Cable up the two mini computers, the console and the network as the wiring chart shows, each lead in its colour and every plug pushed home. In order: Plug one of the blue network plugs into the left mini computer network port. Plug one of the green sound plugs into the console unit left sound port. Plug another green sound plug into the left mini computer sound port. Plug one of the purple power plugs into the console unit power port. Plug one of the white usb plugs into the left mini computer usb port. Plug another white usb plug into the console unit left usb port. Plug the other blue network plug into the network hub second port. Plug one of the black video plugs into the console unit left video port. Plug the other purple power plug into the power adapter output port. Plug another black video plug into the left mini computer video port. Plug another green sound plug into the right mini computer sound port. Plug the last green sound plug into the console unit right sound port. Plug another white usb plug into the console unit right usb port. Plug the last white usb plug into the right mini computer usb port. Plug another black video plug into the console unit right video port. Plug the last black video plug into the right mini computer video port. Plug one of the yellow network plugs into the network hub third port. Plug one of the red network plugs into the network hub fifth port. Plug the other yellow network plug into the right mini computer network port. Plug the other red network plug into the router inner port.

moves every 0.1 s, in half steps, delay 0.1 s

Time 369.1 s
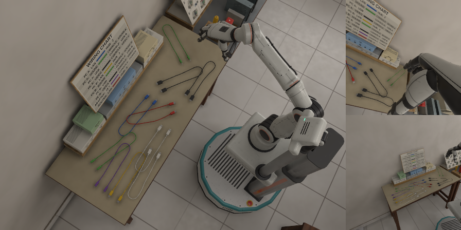C571 R572887470500600500425500566136t521485675i530648677m506649678r482650673l460647646e663847373

hold
Ri499500500m500498500
Ri497500500m500473498r500485502l500497502
Ri494500500m501437479r501441491l502469509
Ri493500499m502424446r502417458l509424494
Rm503448440r503433425l510416454
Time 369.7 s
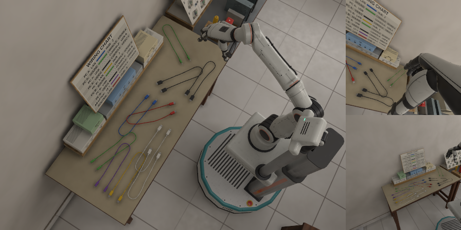C571 R572887470500600500425500566125t521485675i526648677m506614673r482623674l461636651e663847373

Rm502480460r502472437l506449436
Rr501496469l501488453
R500500500m500499491r501500493l500502480
Rr500500497l501500495
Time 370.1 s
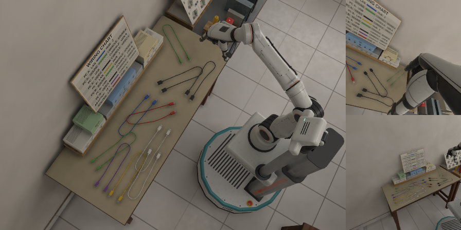C571 R572886470500600500425500567097t521484675i522643678m509562612r485557597l469554592e663847373

R503504500r500500498l501500497
R503512500l501501498e500514500
R501526501e500530500
R500540500e500540500
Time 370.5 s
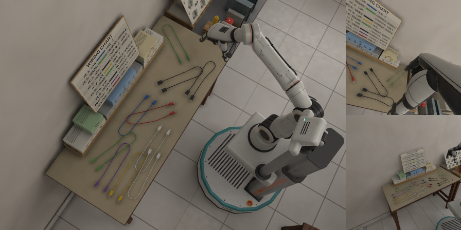C571 R572888470500600500425500566097t521484675i522643678m509561606r486557594l470555586e663848373

R500550500e501542499
R501548499e501542499
R503546500e501542499
R503542500e500542500
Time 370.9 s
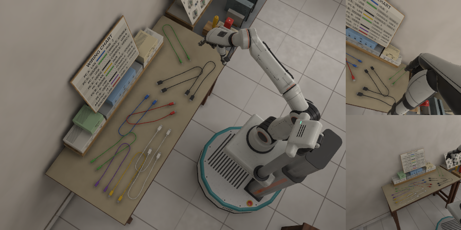C571 R572898470500600500425500566097t521484675i522643678m509561606r486557594l470555585e663856373

R500538500e500540500
R500538500e500540500
R500538500e500540500
R503538500e500540500
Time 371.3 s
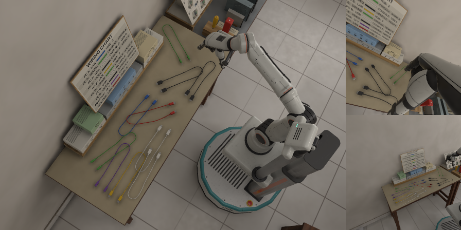C571 R572907470500600500425500566097t521484675i522643678m509561606r486557594l470555585e663865373

R501540499e500540500
R500538500e500540500
R500532500e499540501
R503524500e499540501
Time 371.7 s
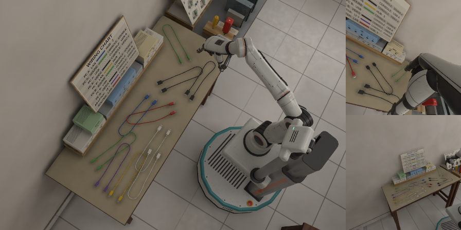C571 R572916470500600500425500566097t521484675i522643678m509561606r486557594l470555585e663874373

R503514500e499524501
hold
hold
hold
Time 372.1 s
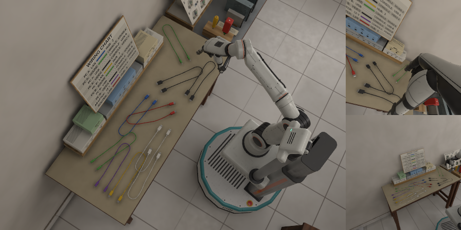C571 R572919470500600500425500566097t521484675i522643678m509561606r486557594l470555585e663880373

hold
hold
B501504502
B505514507
B509527513
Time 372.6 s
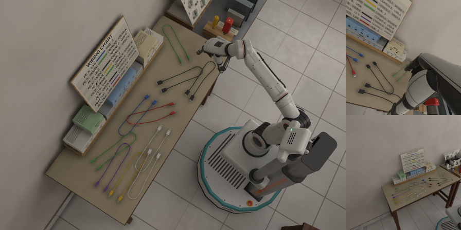C571 R572919469500600500425500566097t521484675i522643678m509561606r486557594l470555585e663879373

B513540518
B516549523
B518555526
B518557527
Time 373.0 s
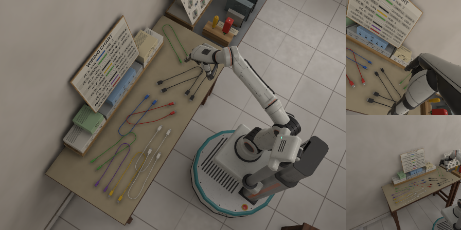C571 R552919455500600499422500562097t521484675i522643678m509561606r486557594l470555585e648879364

B518558528
B517555527
B516549524
B513539519
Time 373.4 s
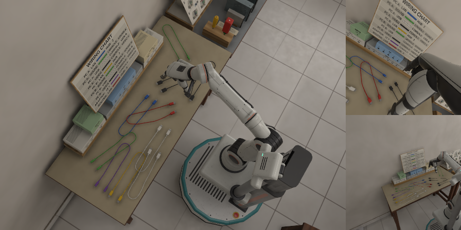C571 R523920432500600500417500555097t521484675i522643678m509561606r486557594l470555585e627879349

B510529514
B505516508
hold
hold
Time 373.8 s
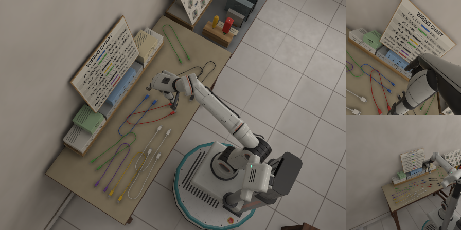C571 R508920418501600500414501552097t521484675i522643678m509561606r486557594l470555585e616879340

hold
hold
R497512503499514501500t500502501i499500500
R495524509496530502500t500507501i500494500
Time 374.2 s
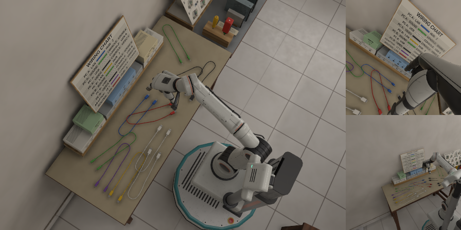C571 R509920418500600500414500552097t521484675i522643678m509561606r486557594l470555585e616879340

R493528510494536503500t500511501i500490500
R493528510496536504500t500513501i500489500
R493528510496536504500i500490500
R493528510496536504500i500489500
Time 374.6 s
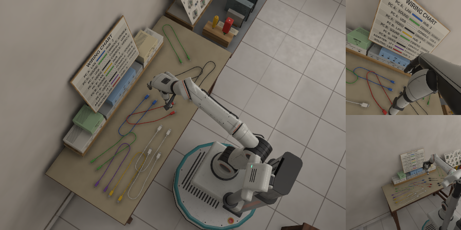C571 R507925420498600496430501571080t522496678i521632678m509561606r486557594l470555585e617879341

R493528510497536506500t500504498i500490499
R492530509497536506500t500509500i500490500
R492530509499534504500t500511500i500488494
R495530509499534504500t500512500i500488488
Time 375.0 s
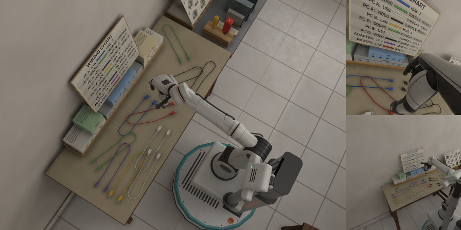C571 R505932422492600494452501588065t522504677i521619678m509561606r486557594l470555585e616879342

R495530509497536506500t500510500i502488481
R493528510497536506500t500509498i502489485
R492530509499536504500t500509492i501497492
R492530509499536504500t500511484i500497498
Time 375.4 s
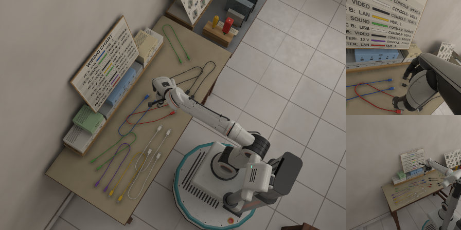C571 R503938424486599495477501597041t522518676i523600658m509561606r486557594l470555585e614879344

R492530509500536506500t501510481i500497500
R492528509500536506500t501511486
R492528509500536506500t500506500i501492497m500500498r500500498l500500498
R492528509500536506500t500498501i500499500m500501500r500501500l500500499
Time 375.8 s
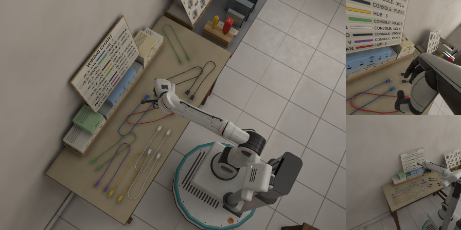C571 R501945427481598499505501600025t523533656i524597657m509561606r486557594l470555585e609879347

R492530509500536506500t501499498r500500501
R493528507500534506500t501501496r500500501
R493530507502536504500i500501500
R492530509502536504500t500502500
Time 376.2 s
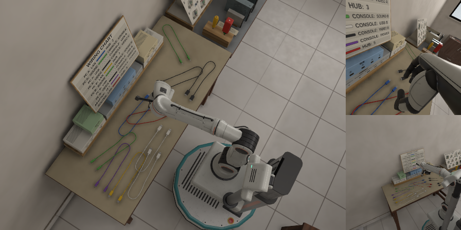C571 R499951429477597506531502595023t524534655i524596657m509562606r486557594l470555584e603879350

R490530507503534506500t500502500
R492530509503536506500
R492530509503536506500
R492528509502536504500
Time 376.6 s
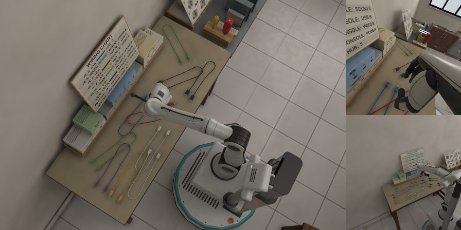C571 R497958431475596514556502583022t524537655i524596657m509562606r486557594l470555584e593880354

R492528509503536503500
R490528507504534504500
R490530507504534504500
R492530509504536504500
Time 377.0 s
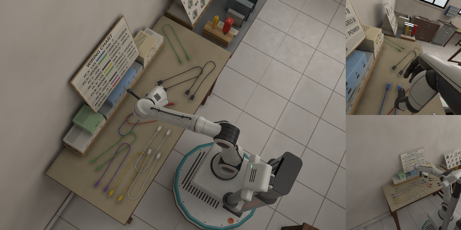C571 R494964433477594524577503564021t524537655i524596657m509562606r486557594l470555584e582882358

R490528510504536504500
R490528510506536503500
R492528509506534503500
R490530507506534503500
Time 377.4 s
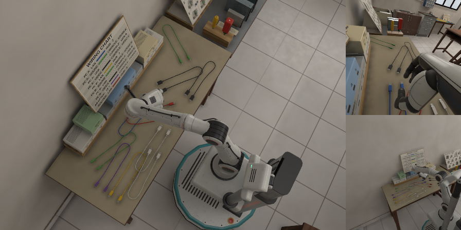C571 R492970436482593533591503541021t524537655i524596657m509562606r486557594l470555584e570887362

R492528509504536501500
R490530510504536501500
R490530510506534503500
R490532510506534503500
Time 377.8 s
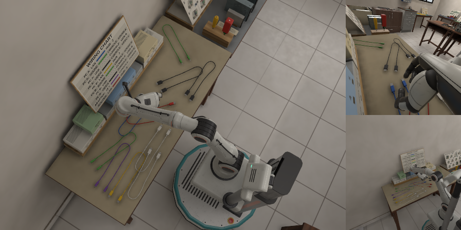C571 R491977438491591541599503515021t524537655i524596657m509562606r486557594l470555584e558895367

R493536510504530501500
R496540507503522500500
R500524503503510500500
R501506501
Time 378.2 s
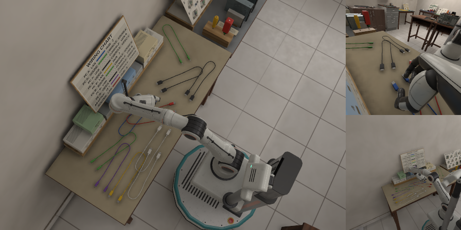C571 R489985440501589545600503492021t524537655i524596657m509562606r486557594l470555584e549904372

hold
hold
hold
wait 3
R503498500
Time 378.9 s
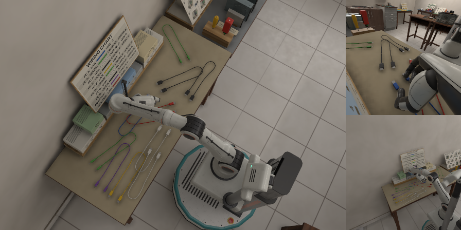C571 R489986441501589546600503492021t524537655i524596657m509562606r486557594l470555584e548904373

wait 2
R499510516500502500500
R498522528
R498530528
R499524516
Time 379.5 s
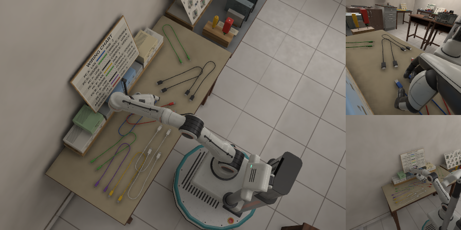C571 R489989444502589545600503491021t524537655i524596657m509562606r486557594l470555584e547907374

R500512506
R501502501
hold
hold
hold
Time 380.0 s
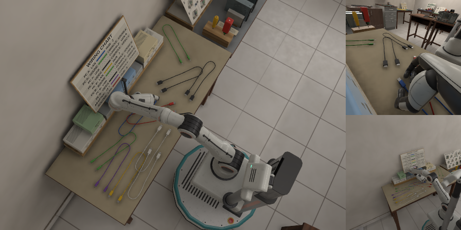C571 R488992446501589546600503491021t524537655i524596657m509562606r486557594l470555584e546908376

R503500500
R503502500
R503504500
hold
R501502499
